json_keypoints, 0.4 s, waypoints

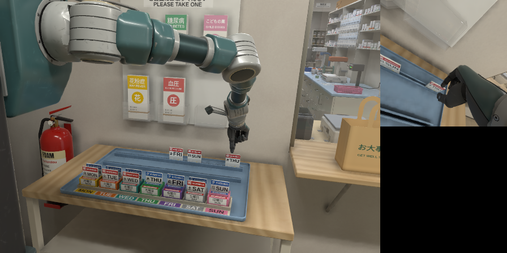R 653 -425 111, 1 0 -100, 99 -13 1, 7, tips 15 31 124, 15 63 126, 6 44 74, -10 40 66, -22 39 60. Base. Camera -476 -450 527, 94 17 -28, 19 -98 3
{"arm": {"points": [651.2, -425.5, 231.4, 639.3, -423.1, 111.3, 666.1, -426.7, 111.6], "thumb": [14.9, 31.1, 124.5], "index": [15.3, 62.7, 125.6], "middle": [6.3, 43.6, 74.2], "ring": [-9.8, 40.4, 66.3], "little": [-21.5, 38.7, 59.9]}, "base": [0.0, 0.0, 0.000]}

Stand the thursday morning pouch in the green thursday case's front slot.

{"arm": {"points": [677.0, -427.7, 217.8, 665.2, -425.8, 97.7, 691.6, -429.4, 98.0], "thumb": [14.5, 31.1, 124.7], "index": [15.1, 62.7, 125.5], "middle": [6.1, 43.9, 73.8], "ring": [-9.8, 40.6, 66.3], "little": [-21.4, 38.6, 60.0]}, "base": [-0.1, -0.1, 0.000]}
